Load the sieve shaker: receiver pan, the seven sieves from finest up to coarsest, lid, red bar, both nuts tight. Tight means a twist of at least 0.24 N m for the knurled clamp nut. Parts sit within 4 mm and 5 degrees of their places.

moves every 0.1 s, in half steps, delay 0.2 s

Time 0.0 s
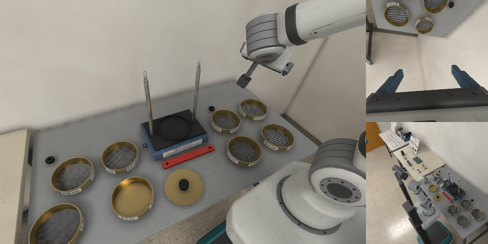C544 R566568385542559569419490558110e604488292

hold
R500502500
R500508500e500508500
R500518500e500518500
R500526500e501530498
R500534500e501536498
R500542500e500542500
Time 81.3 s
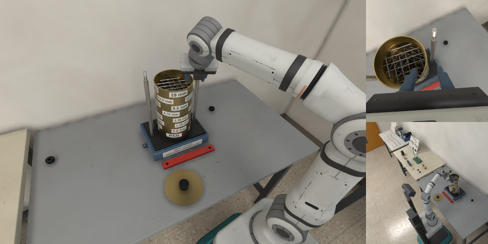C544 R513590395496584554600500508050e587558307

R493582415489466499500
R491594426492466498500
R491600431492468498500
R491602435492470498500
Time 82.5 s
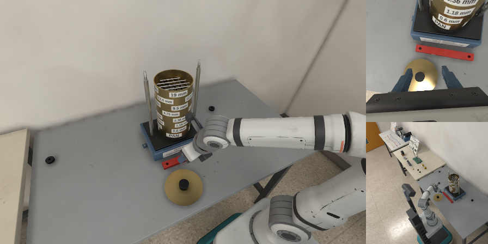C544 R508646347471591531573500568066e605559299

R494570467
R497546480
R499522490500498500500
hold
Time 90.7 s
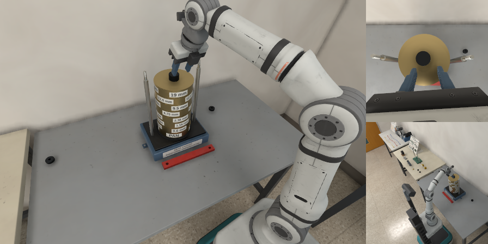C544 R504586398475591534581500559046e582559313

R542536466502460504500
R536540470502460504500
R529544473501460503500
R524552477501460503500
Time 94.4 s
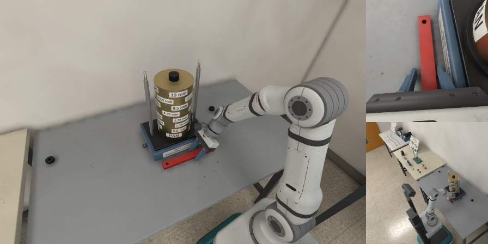C544 R517678377451584476457500590046e575563333

hold
hold
hold
R500498500
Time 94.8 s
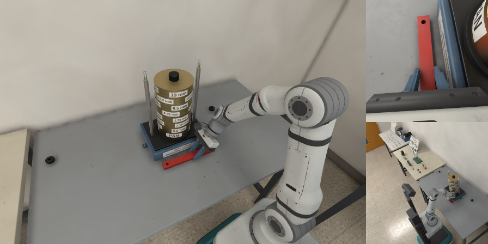C544 R517678377451584476457500590032e575563333

R501484498
R504466493
R508450486
R509444480
R508454482
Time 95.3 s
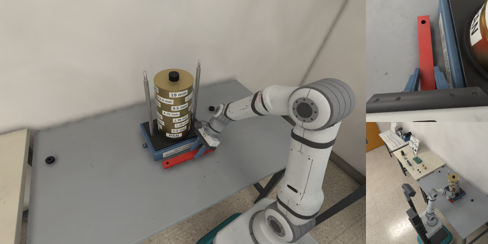C544 R517674376451584476457500590031e577562330

R506468485
R504484493
hold
hold
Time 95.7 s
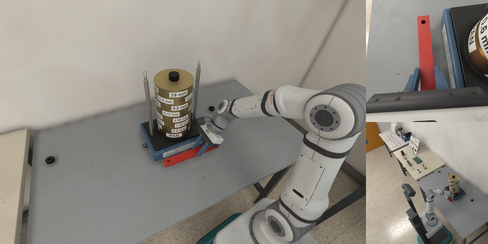C544 R519666372451584476457500590031e581560322

hold
R500496500
R500486500e500488500
R500472500e500472500
R502458501e501460498
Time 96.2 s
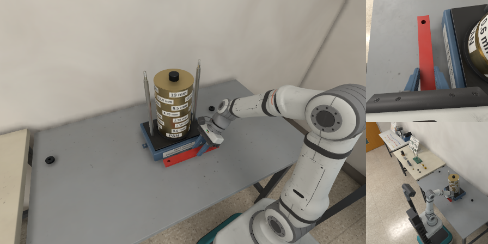C544 R519665372451584476457500590031e581560321

R502448501e503456495
R500444500e504456493
R500450500e503456495
R500456500e501458498
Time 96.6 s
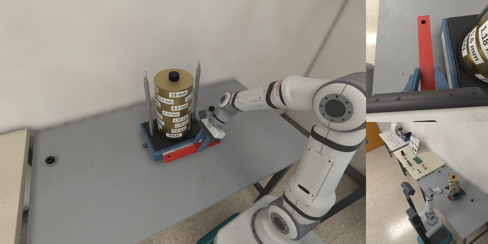C544 R519656372451584476457500590031e582553321

R500460500e499458502
R500456500e500458500
R500458500e500458500
R500456500e501458498
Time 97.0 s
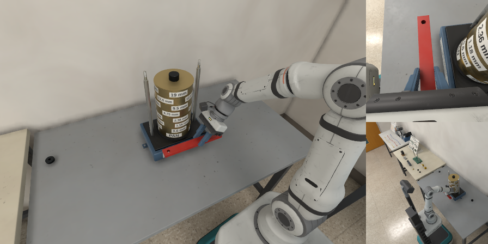C544 R519647372451584476457500590031e582544320

R500458500e500458500
R500458500e500458500
R500456500e500458500
R500458500e500458500
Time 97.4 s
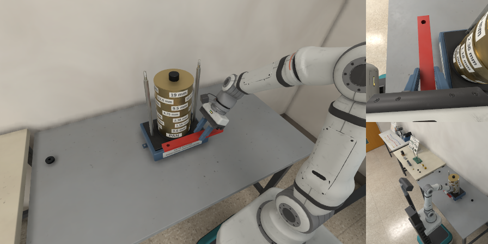C544 R519638372451584476457500590031e582535320

R500464500e498458503
R502478501e496468507
hold
R501498498
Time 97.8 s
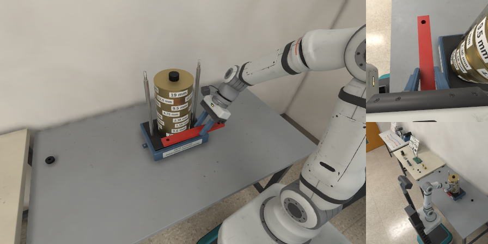C544 R519631372451584476457500590031e582527321

hold
hold
hold
R502474504
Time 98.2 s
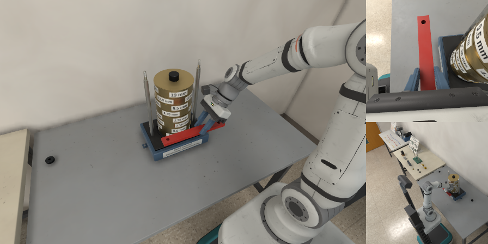C544 R519631372451584476457500590031e581525321

R502448508
R502418517
R501402523
R500390528
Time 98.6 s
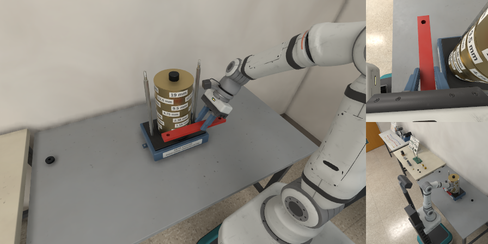C544 R519621374451584476457500590031e583524317

R499388530
R491390536499498502500
R482396545
R469406554
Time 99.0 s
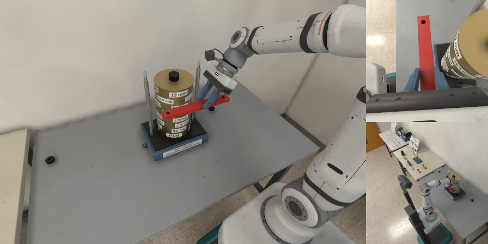C544 R519601379451584476456500590031e585523314

R458414561
R448426567
R442438573502498501500
R440460577
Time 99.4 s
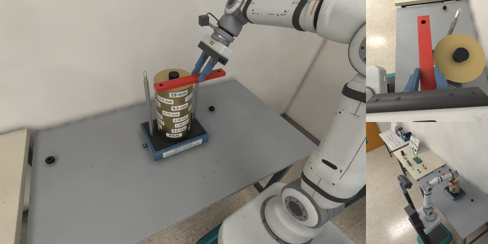C544 R512582391452584476456501590031e582525321

R442480573
R456502553
R473512531
R489510512
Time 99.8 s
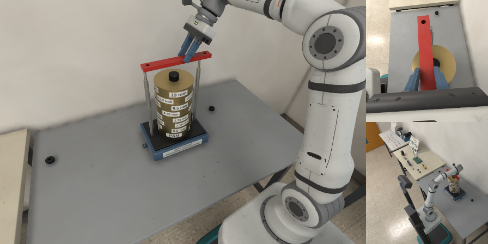C544 R500575406452584475455500589031e573530337

hold
R501498498499500502500
hold
R503498499
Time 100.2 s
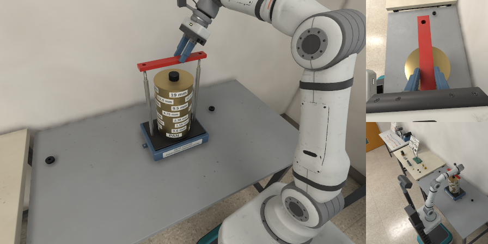C544 R498578409452584476455500589031e570532342

hold
hold
R500504500
R498510499500500500500
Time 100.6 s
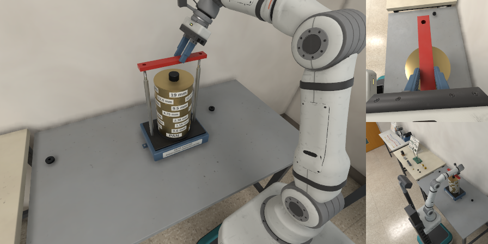C544 R498578409451584475455500589031e570532342

R498510499
R501508498
R501506498
R500506500
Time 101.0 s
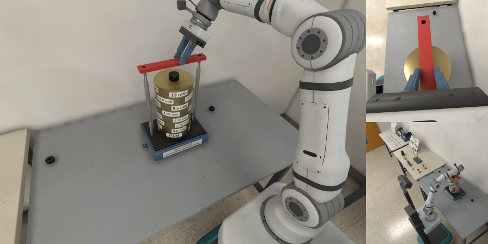C544 R498580408452584475455500589031e570532342

hold
hold
hold
hold
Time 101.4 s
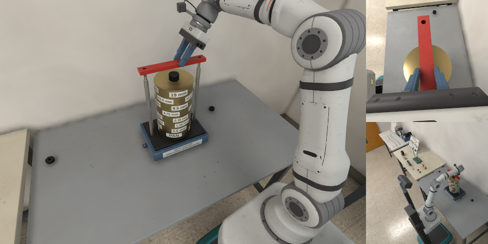C544 R498581408452584476455500589031e570532342

hold
R503510499
R503524499
R500530500
R500528500
R500520500
